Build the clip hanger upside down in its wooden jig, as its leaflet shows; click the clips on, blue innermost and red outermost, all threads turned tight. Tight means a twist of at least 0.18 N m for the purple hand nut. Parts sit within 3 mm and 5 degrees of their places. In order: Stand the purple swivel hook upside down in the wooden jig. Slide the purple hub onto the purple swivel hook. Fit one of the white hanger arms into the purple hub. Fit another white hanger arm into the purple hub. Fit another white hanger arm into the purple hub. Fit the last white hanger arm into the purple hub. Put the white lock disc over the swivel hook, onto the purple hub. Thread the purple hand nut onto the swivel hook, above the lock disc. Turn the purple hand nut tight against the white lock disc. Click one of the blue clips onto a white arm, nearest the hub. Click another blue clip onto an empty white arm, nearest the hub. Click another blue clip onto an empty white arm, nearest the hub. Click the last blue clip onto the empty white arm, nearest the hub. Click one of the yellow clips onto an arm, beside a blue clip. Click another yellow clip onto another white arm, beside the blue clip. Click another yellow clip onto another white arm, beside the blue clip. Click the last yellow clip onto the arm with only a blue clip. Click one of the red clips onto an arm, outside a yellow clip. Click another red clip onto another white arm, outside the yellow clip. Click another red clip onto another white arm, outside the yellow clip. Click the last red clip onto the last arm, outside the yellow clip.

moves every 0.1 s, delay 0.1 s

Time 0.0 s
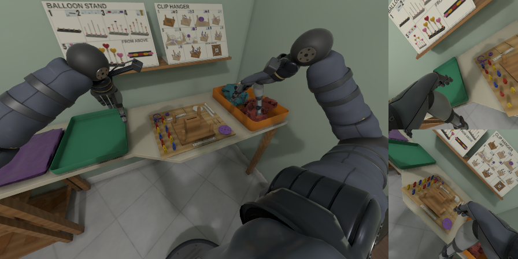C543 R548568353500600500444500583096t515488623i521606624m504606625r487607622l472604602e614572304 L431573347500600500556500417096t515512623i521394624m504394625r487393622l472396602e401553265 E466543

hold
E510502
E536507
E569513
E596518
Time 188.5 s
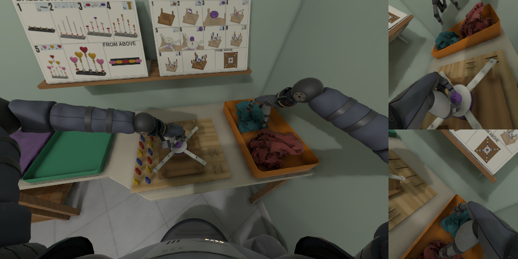C549 R571605357500600500468500595092t515493624i524601625m506600625r490540566l479540560e628569271 L480628334500600500423500436010t515471624i516435626m506456569r490460561l479460555e391550295 E500549

L500499500500517500500
L500499500500519500500m500500497r500499497l500499498
L500499500500518500500
L500499500500517500500e503497502
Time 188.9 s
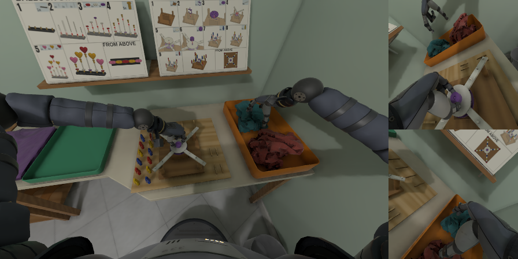C549 R571605357500600500468500595092t515493624i524601625m506600625r490540566l479540560e628569271 L480628334500600500411500455010t515471624i515435625m506456565r490459558l478460553e392546296 E500549

L500499500500518500500m500499498r500499499l500499498
L500499500500520500500
L500500500500521500500
L500500500500523500500r500499499
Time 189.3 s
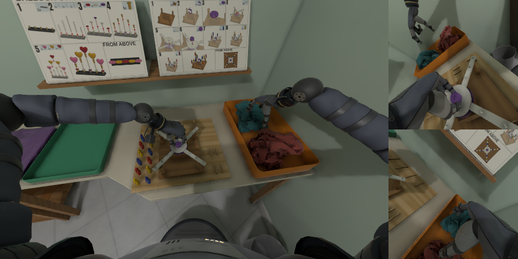C549 R571605357500600500468500595092t515493624i524601625m506600625r490540566l479540560e628569271 L480628335500600500403500478011t516471624i515435625m506456563r490458557l478459551e393548297 E500549

L500499500500525500500
L500499500500526500500e509512507
L501500500500524500500
L501500500500515500500
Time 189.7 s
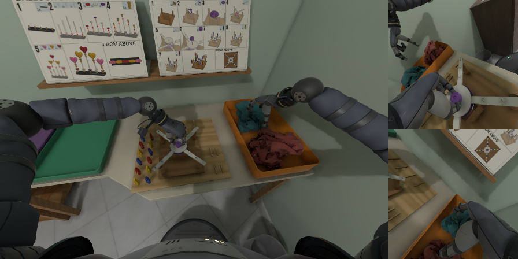C549 R571605357500600500468500595092t515493624i524601625m506600625r490540566l479540560e628569271 L481628335500600500402500518011t516471624i515435625m506455563r490457556l478459551e395556299 E500549

hold
hold
hold
hold
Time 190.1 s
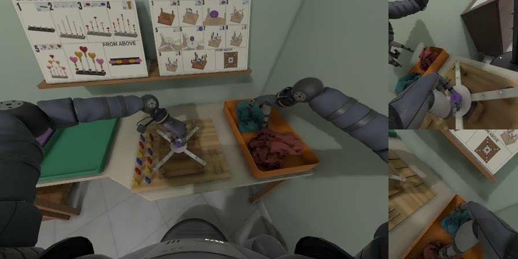C549 R571605357500600500468500595092t515493624i524601625m506600625r490540566l479540560e629569272 L481628335500600500404500527011t517471624i515435625m506455563r490457556l478459551e397557300 E500549

L500499499500508500500
L500499499500515500500
L500500500500517500500
L500500500500516500500
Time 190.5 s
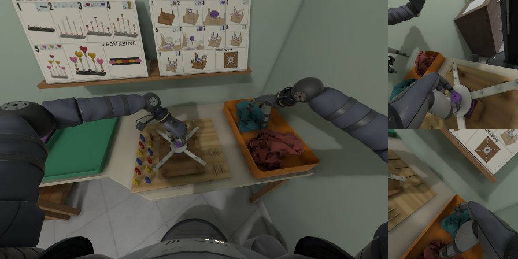C549 R571605357500600500468500595092t515493624i524601625m506600625r490540566l479540560e629569271 L481628335500600500408500540011t517471624i515435625m506455563r490457556l478459551e399558301 E500549

L500499500500510500500e507499504
Lt500465484
hold
hold
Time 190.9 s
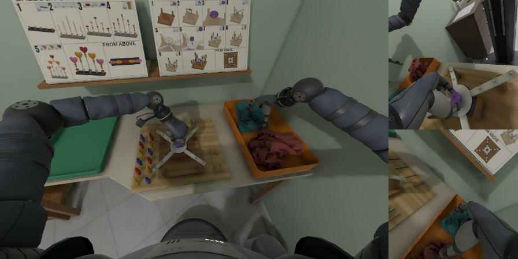C549 R571605357500600500468500595092t515493624i524601625m506600625r490540566l479540560e628569271 L481628335500600500414500550010t518471624i515435625m506455563r490457556l478459551e402559303 E500549

hold
L500499499500508500500
L500499499500515500500
L501500500500517500500
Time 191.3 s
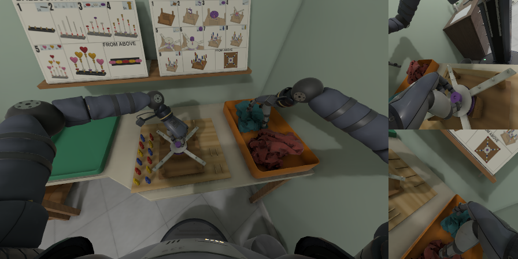C549 R571605357500600500468500595092t515493624i524601625m506600625r490540566l479540560e629569271 L481628335500600500418500557010t518471624i515435625m506455563r490457556l478459551e403560304 E500549

L500500500500516500500
L500500499500511500500
Lt498465484i507538481
hold
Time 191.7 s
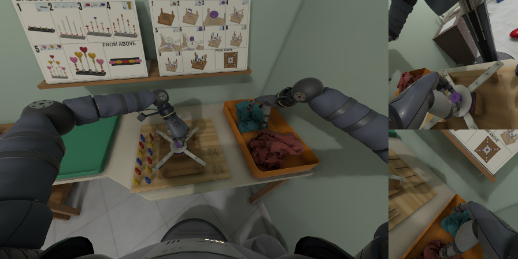C549 R571605357500600500468500595092t515493624i524601625m506600625r490540566l479540560e628569271 L481628335500600500430500571010t518471624i515435625m506455563r490457556l478459551e408561306 E500549

hold
L500499500
L500499500500502500500
L500499500500508500500e508497504
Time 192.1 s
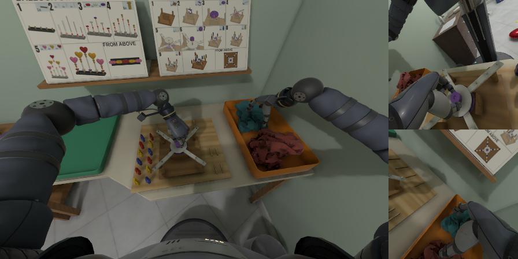C549 R571605357500600500468500595092t515493624i524601625m506600625r490540566l479540560e628569271 L481628335500600500430500571010t517470624i515435626m506455563r490457556l478459551e408561306 E500549

L500499499500514500500
L500499500500517500500
L500500500500516500500
L500500499500510501500
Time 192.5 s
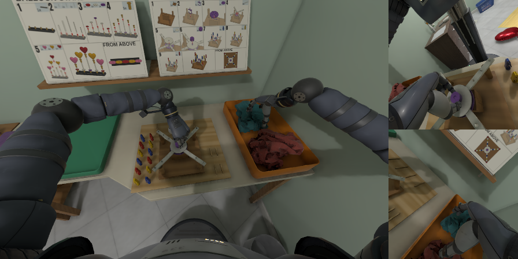C549 R571605357500600500468500595092t515493624i524601625m506600625r490540566l479540560e628569271 L481628335501600500445500584010t517470624i515435626m506455563r490457556l478459551e412561308 E500549

L500499499500504501500
hold
hold
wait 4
L500499499500508500500
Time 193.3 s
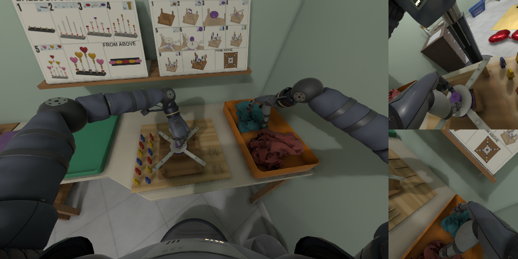C549 R571605357500600500468500595092t515493624i524601625m506600625r490540566l479540560e628569271 L481628335500600500450500587010t517471624i515435626m506455563r490457556l478459551e415561309 E500549

L500499499500515500500t498466484
L500499499500518500500e515496505
L500499499500517500500
L500499499500511500500
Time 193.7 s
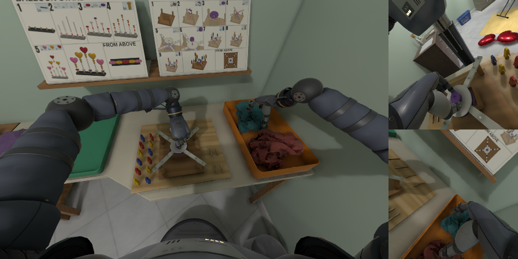C549 R571606357500600500468500595092t515493624i524601625m506600625r490540566l479540560e628569271 L481629334500600500469500595010t518471624i515435625m506455563r490457556l478459551e419561310 E500549

hold
Lt495466484
hold
L500499499501502500500
L500499499501507500500
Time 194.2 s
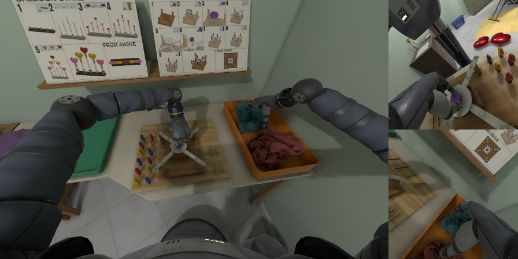C549 R571606357500600500468500595092t515493624i524601625m506600625r490540566l479540560e628569271 L481629334500600500474500597010t518471624i515435625m506455563r490457556l478459551e421561311 E500549

L500499499500512500500
L500499499500509500500
L500499500500504500500
Lt493466484i507538480
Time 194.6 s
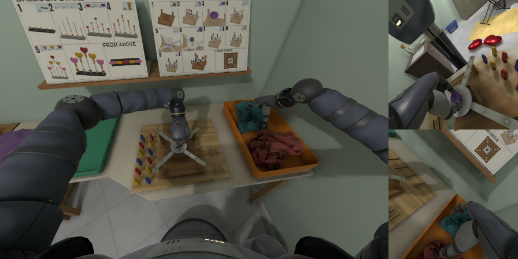C549 R571606357500600500468500595092t515493624i524601625m506600625r490540566l479540560e628569271 L481629334500600500485500599010t519471624i515435625m506455563r490457556l478459551e423561312 E500549

hold
Lt497474490i505530487
Lt498491497i502511497
L499499499t500501500i499499500
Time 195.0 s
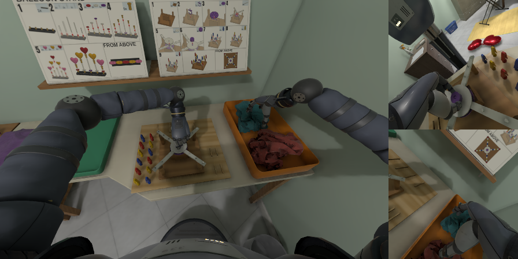C549 R571606357500600500468500595092t515493624i524601625m506600625r490540566l479540560e629569271 L481629335501600500485500599010t518470624i515435625m506455563r490457556l478459551e423561312 E500549

Lt499502500i499498500
Lt499502500i500497500
Lt499503500i500496500
Lt498506500i500495500m500501505r500500503l500501504
